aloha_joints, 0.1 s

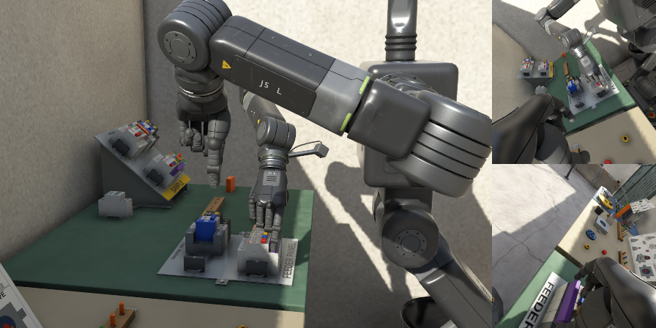R joints 93 3 -107 114 65 -41 31, 248 162 79, 0 0 -100, -1 100 0, 52, tips 15 1 124, 15 93 125, 6 43 73, -10 41 64, -21 39 57. L joints 109 92 -84 98 129 -99 -63, 313 435 283, 0 -1 -100, -17 99 -1, 33, tips 15 -13 124, 15 -79 125, 7 -43 74, -10 -41 66, -21 -39 60. Torso joints 296. Base. Camera 160 1099 458, 16 -96 -23, -99 -16 1
[1.897, 1.597, -1.457, 1.705, 2.246, -1.724, -1.105, 0.35, 0.015, -0.013, 0.124, 0.015, -0.079, 0.125, 0.007, -0.043, 0.074, -0.010, -0.041, 0.066, -0.021, -0.039, 0.060, 1.631, 0.060, -1.859, 1.988, 1.142, -0.713, 0.541, 0.54, 0.015, 0.001, 0.124, 0.015, 0.093, 0.125, 0.006, 0.043, 0.073, -0.010, 0.041, 0.064, -0.021, 0.039, 0.057, 0.296, 0.000, 0.000, 0.000]

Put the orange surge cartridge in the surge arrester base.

[1.896, 1.597, -1.458, 1.705, 2.246, -1.723, -1.105, 0.35, 0.015, -0.013, 0.125, 0.015, -0.079, 0.125, 0.007, -0.043, 0.074, -0.010, -0.041, 0.066, -0.022, -0.040, 0.059, 1.662, 0.065, -1.834, 2.000, 1.185, -0.725, 0.532, 0.55, 0.015, 0.000, 0.124, 0.015, 0.093, 0.125, 0.006, 0.043, 0.074, -0.010, 0.040, 0.065, -0.021, 0.039, 0.059, 0.296, 0.000, 0.000, 0.000]
